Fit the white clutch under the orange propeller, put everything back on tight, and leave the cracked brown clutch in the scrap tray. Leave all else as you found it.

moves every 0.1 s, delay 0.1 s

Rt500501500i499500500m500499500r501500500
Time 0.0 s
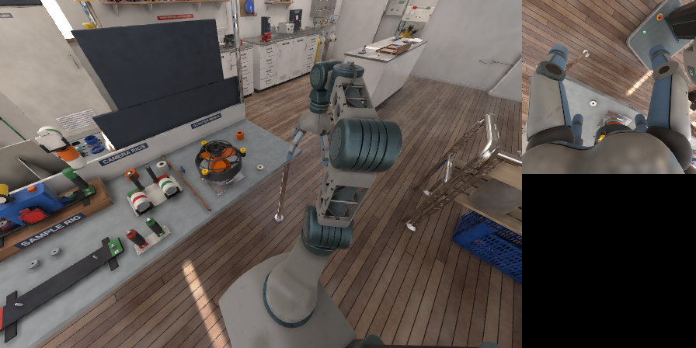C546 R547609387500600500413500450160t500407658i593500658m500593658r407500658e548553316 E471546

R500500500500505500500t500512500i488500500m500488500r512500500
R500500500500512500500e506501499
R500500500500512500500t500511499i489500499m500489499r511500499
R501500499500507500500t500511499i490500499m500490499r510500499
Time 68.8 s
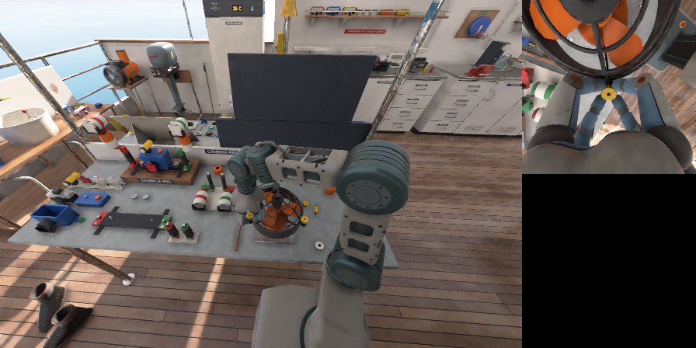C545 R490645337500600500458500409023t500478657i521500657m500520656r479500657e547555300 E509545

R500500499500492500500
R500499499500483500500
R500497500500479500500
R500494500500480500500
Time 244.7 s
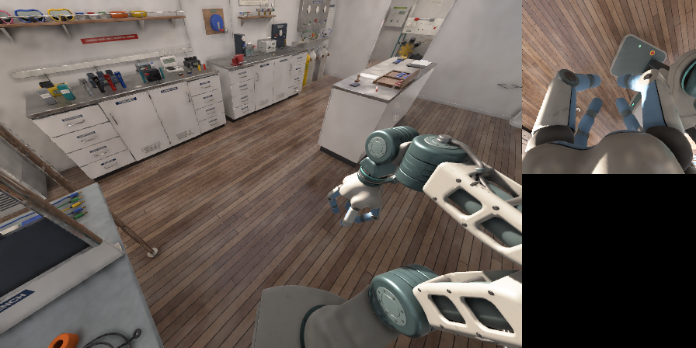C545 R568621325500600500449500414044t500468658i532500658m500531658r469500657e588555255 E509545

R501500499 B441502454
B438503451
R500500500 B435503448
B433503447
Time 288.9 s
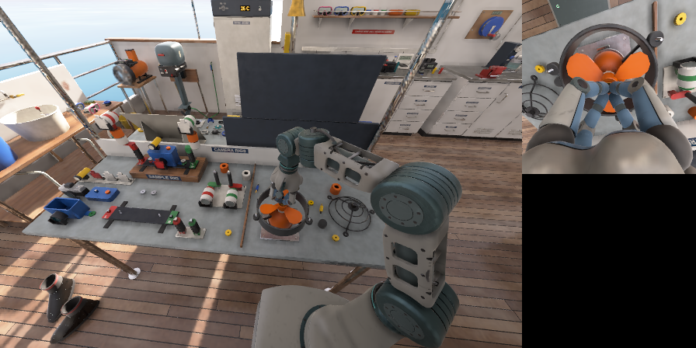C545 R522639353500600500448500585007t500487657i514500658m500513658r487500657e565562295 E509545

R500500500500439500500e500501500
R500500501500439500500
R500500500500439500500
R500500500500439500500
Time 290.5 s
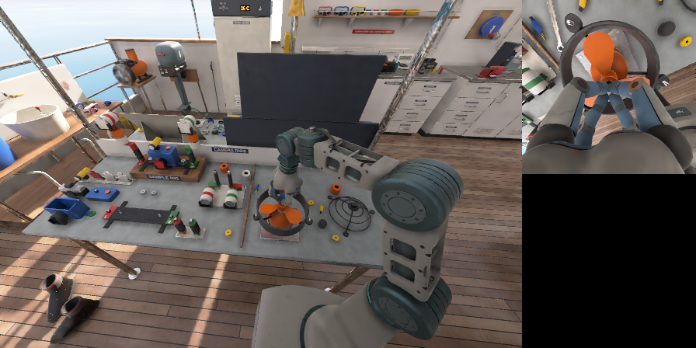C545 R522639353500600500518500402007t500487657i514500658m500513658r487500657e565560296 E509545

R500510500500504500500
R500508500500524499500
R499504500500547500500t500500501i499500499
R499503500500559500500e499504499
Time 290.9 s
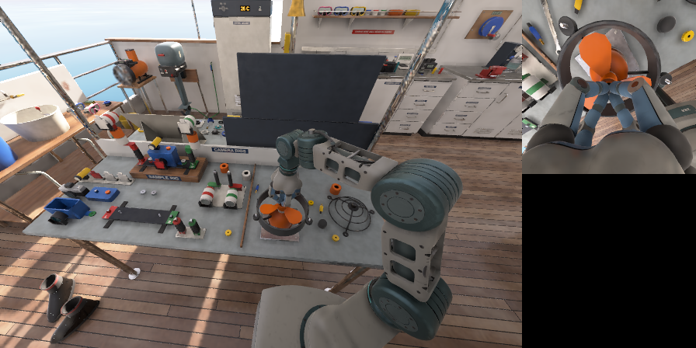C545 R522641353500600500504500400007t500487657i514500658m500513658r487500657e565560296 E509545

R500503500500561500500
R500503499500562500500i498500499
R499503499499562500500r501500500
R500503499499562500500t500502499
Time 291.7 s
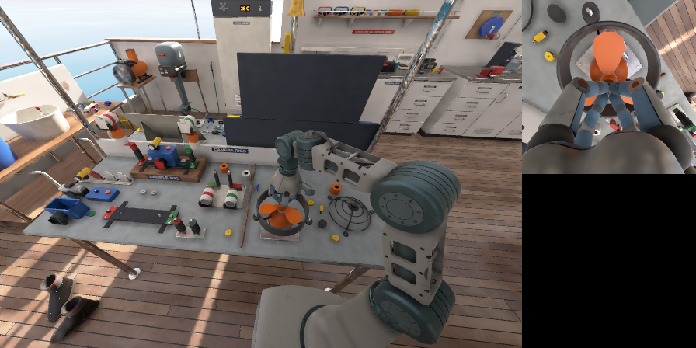C545 R522641353500600501401500515008t500486658i513500658m500513658r485500658e564562296 E509545

R500503499499561500500
R499503499500562500500t500502499r504500499e498504499
R499503499500562500500
R500502499500562500500t500503499m500498499r505500498
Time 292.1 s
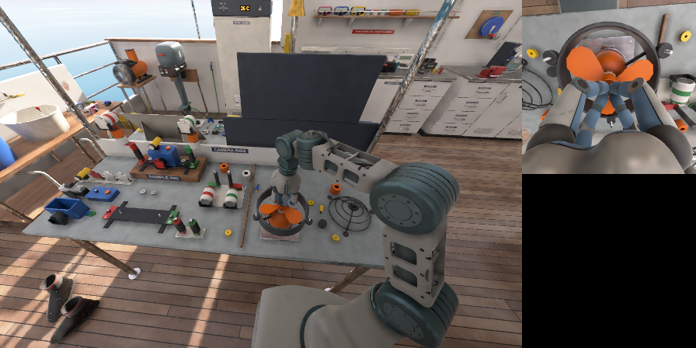C545 R522642353500600500450500586009t500486658i513500658m500514657r485500658e564562295 E509545

R499503500499562500500m500498500
R500503500499562501500i498500499
R500502499500561501500m500497500r506500498e500504499
R500502499500561500500r506500497
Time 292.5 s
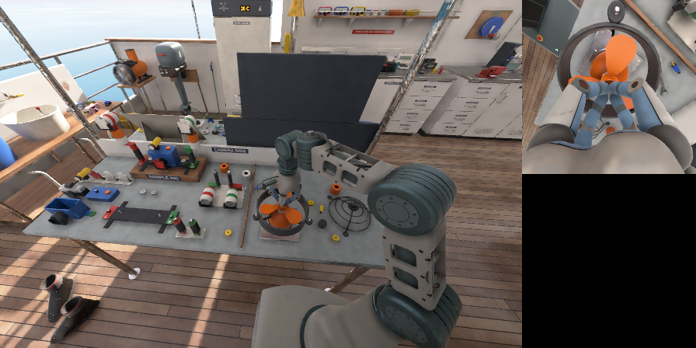C545 R522642353500600500536500593008t500488657i513500658m500515658r485500658e564563296 E509545

R500503499500562500500t500501500m500496499
R499503499500562500500m500496498r506500497
R500503499500562500500
R499503499499561500500t500501499m500495497e499505499
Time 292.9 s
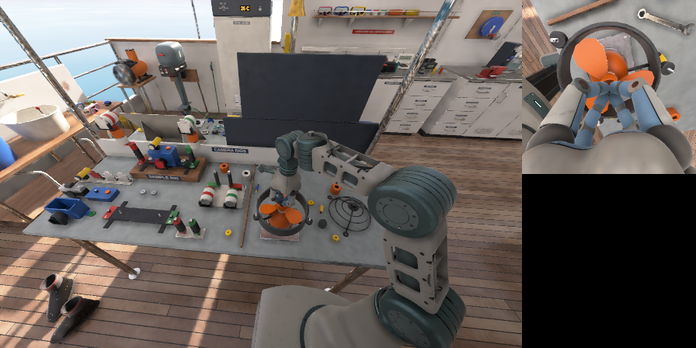C545 R522641353500600501595500531008t500487658i514500658m500515659r486500658e564564295 E509545

R499502499499557500500
R500497499500537500500i496500498
R500493499500511500500m500495498
R500493499500478500500
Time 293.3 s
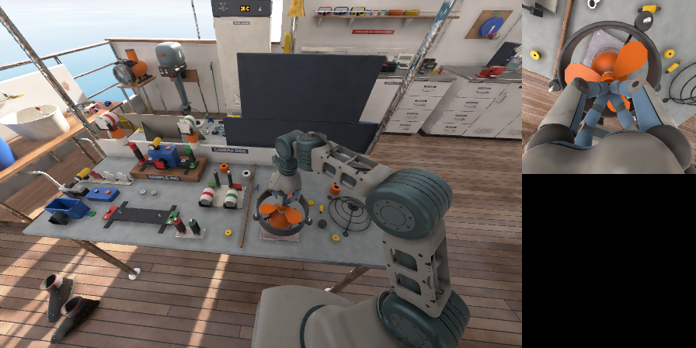C545 R522641353500600500591500458007t500487657i514500658m500513657r488500657e564565295 E509545

R500497500500453500500t500499500i498500499m500499500r500500499
R499500501500441500500i499500500m500501500r499500500
R500500500500439500500i501500500m500501500e500501500
R500500500500439500500
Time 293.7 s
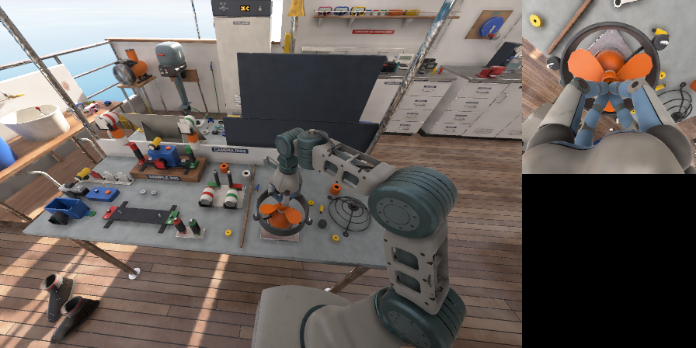C545 R522640353500600500599500511006t500487657i513500657m500512657r487500657e564563295 E509545

R500500500500439500500
R500500501500439500500
R500500500500439500500i499500500
R500500499500439500500
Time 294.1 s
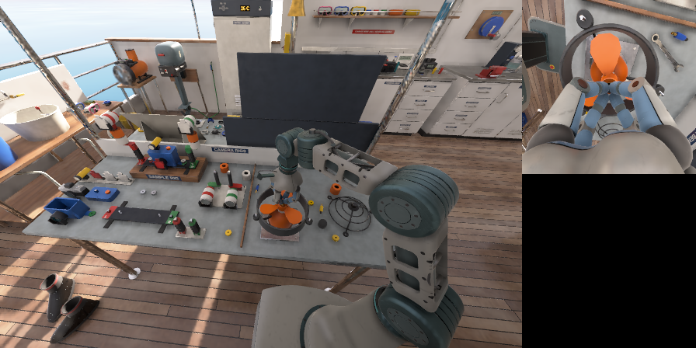C545 R522639353500600500554500584007t500487657i514500657m500513657r487500657e565563295 E509545

R500500500500439499500e499501500
R500500501500439499500
R500500500500439500500
R500500500500439500500
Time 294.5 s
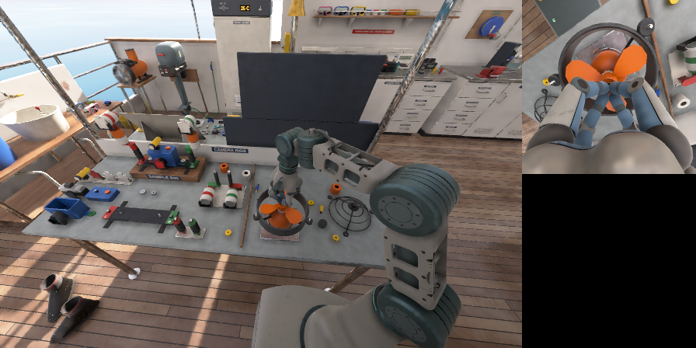C545 R522639353500600500468500595007t500487657i513500657m500513657r487500657e565562295 E509545

R500500500500439500500
R500500499500439499500
R500500500500439499500e499501499
R500500500500439500500
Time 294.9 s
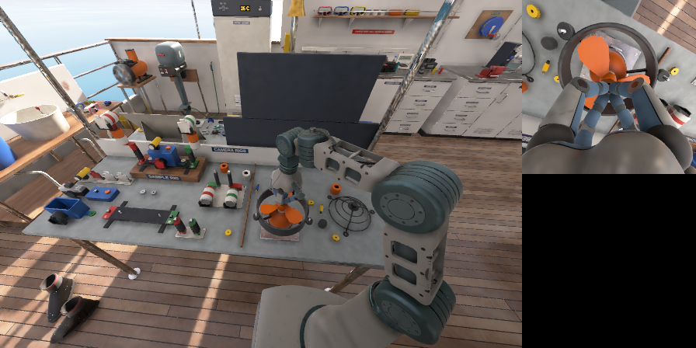C545 R522639352500600500406500535007t500487657i513500657m500513657r487500657e565561296 E509545

R500500500500439500500
R500500500500439500500
R500500500500439500500
R500500500500439500500
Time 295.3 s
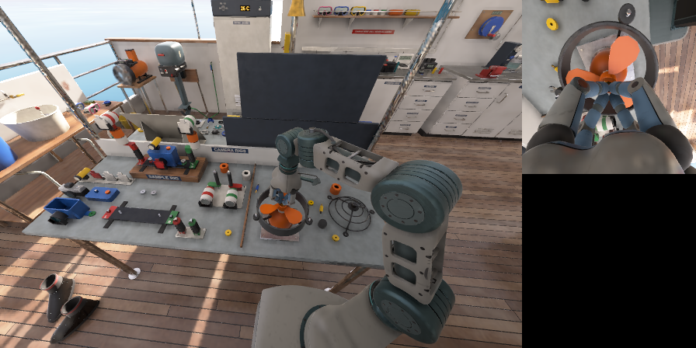C545 R522639352500600500414500449007t500487657i513500657m500513657r487500657e565561296 E509545

R500500500500439500500
R500500500501439500500e500502498
R500500499501443500500
R500505499500464500500
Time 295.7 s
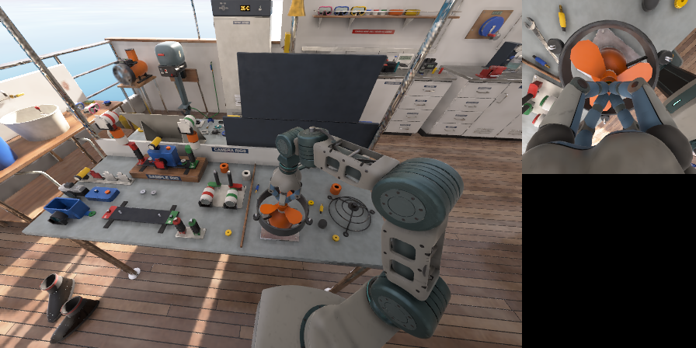C545 R522639352500600500486500401007t500487657i513500657m500513657r487500657e565560296 E509545

R500510501500491500500
R500508501500523500500
R500504499500547500500
R499504499500559500500
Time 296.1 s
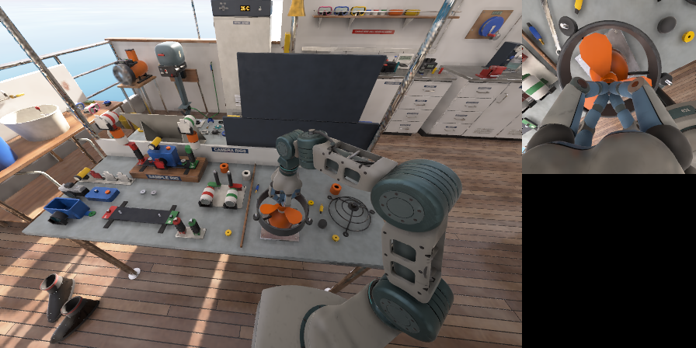C545 R522641353500600500504500400008t500486657i513500657m500513657r487500657e565561296 E509545

R500503500500562500500m500499500
R500503499499562500500t500504498i494500497m500495497r505500497e499504500
R500503499499562500500i493500497m500494497r506500497
R500503499499563500500m500495498
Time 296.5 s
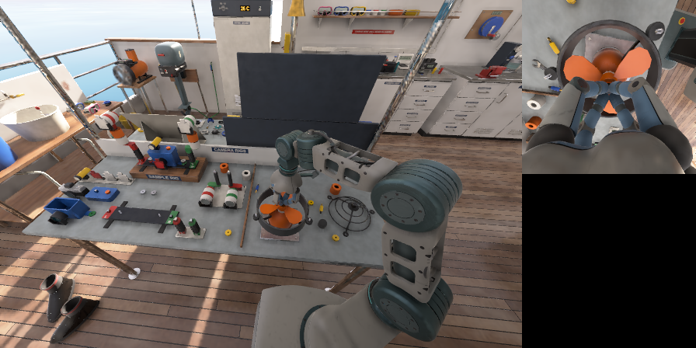C545 R522641353500600501427500432008t500486657i513500657m500513657r487500657e565561296 E509545

R500503499499563500500i495500498r505500498
R500503499500562500500m500496498
R500503499500562500500e499504499
R500503499499562500500
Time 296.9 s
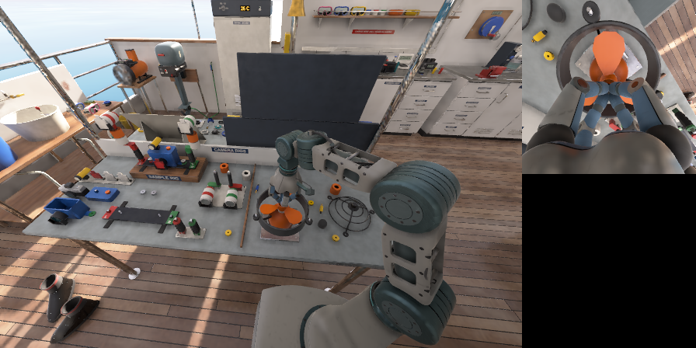C545 R522642353500600501401500515006t500487657i512500657m500511656r488500657e565561296 E509545

R500504499499562500500
R499504499500562500500
R500503499500562500500
R500503499499562501500e500505500
